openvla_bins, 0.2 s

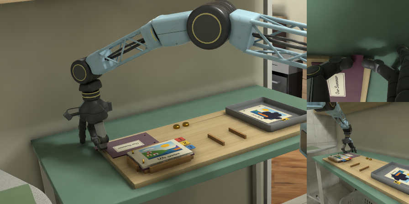R -190 155 1362, 9 95 31, -44 -24 87, 19, tips 0 -23 158, 30 100 174, 0 19 161, -30 100 174. Camera 574, -9 -95 -31

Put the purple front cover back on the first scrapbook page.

128 128 128 128 128 128 7 128 128 128 128 128 128 128 128 128 128 128 128
